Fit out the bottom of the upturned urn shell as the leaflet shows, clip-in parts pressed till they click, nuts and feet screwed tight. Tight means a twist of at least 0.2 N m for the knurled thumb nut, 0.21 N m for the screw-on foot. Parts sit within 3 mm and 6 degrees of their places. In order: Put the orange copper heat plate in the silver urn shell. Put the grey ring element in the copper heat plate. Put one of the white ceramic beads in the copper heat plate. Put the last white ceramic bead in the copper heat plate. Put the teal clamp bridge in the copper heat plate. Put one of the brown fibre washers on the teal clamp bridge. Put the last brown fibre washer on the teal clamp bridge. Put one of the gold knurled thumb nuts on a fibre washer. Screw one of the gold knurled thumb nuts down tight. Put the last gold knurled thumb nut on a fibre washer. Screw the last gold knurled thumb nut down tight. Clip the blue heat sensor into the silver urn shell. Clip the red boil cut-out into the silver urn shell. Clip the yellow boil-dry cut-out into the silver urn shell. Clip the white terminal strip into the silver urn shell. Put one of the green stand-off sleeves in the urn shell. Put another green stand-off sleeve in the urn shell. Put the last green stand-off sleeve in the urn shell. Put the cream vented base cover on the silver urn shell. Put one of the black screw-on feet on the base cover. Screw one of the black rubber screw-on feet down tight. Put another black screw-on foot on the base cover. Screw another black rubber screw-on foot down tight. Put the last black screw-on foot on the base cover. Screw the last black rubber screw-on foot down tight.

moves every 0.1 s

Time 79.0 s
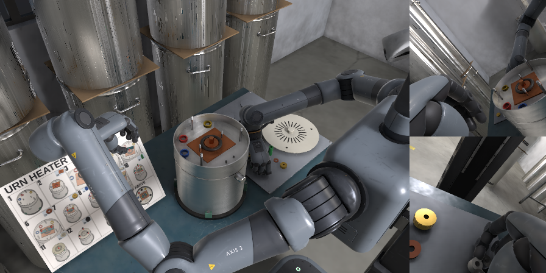C545 R553751453500600500528500404003t517532607i525557608m506544565r487542558e626674482 L452660400518594529450535420020t517471623i525435625m506435624r486434621e488667321

R500482501500502500500
R500482502500504500500r500501499
R499480504500509500500
R498480506500514500500
R497480507500517500500
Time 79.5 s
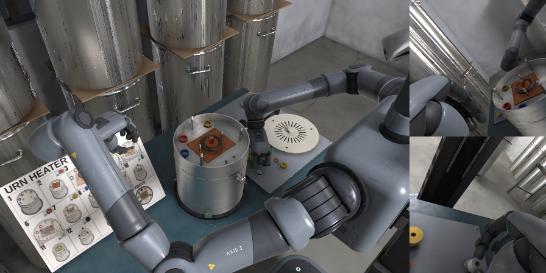C545 R553740455500600500511500401003t517532607i525557608m506545564r486543557e631670485 L452660400518594529450535420020t517471623i525435625m506435624r486434621e488667321

R498479508500518500500
R497478508500518500500
R497478508499519500500
R497478507499519500500
R497478507500518500500e515487503
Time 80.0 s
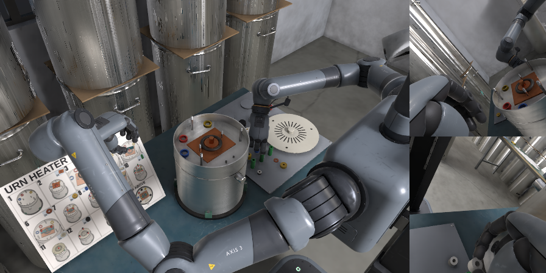C545 R551728460500600500475500403003t517532607i525557608m506545564r486543557e640664486 L452660400518594529450535420020t517471623i525435625m506435624r486434621e488667321

R496478507500518500500e514485503
R496478506500519500500
R496478504500519500500
R496478503500518500500
R495478503500518501500
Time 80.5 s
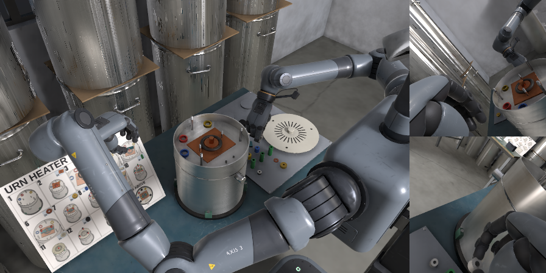C545 R549715463500600500443500418003t517532607i525557608m506545564r486543557e647657487 L452660400518594529450535420020t517471623i525435625m506435624r486434621e488667321

R495478503500518501500
R495477502500519500500
R495477502500519500500
R495478501500518500500
R495478500500518500500
